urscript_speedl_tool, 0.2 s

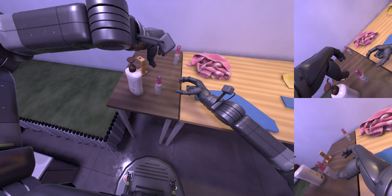R 157 376 340, -88 27 39, 40 -1 92, 58, tips 15 10 125, 24 84 126, 7 83 125, -10 40 66, -22 40 58. L 34 219 337, 18 94 28, -51 33 -79, 42, tips 15 -18 124, 24 -75 125, 6 -75 125, -10 -40 65, -21 -39 59. Base. Camera 458, -2 81 58, 100 3 0

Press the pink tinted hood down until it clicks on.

speedl(in_tool([0.017, 0.028, -0.108, 0.00, 0.00, 0.00]), a=5) # right
rq_move(101) # right
set_thumb([0.000, 0.000, 0.000]) # right
set_index([0.000, 0.000, 0.000]) # right
set_middle([0.000, 0.000, 0.000]) # right
set_ring([0.000, 0.000, 0.000]) # right
set_little([0.000, 0.000, 0.000]) # right
speedl(in_tool([0.002, 0.001, -0.017, 0.06, -0.01, -0.01]), a=5) # left
rq_move(145) # left
set_thumb([0.000, 0.000, 0.000]) # left
set_index([0.000, 0.000, 0.000]) # left
set_middle([0.000, 0.000, 0.000]) # left
set_ring([0.001, -0.005, 0.005]) # left
set_little([0.000, 0.000, 0.000]) # left
set_base([0.000, 0.000, 0.00])
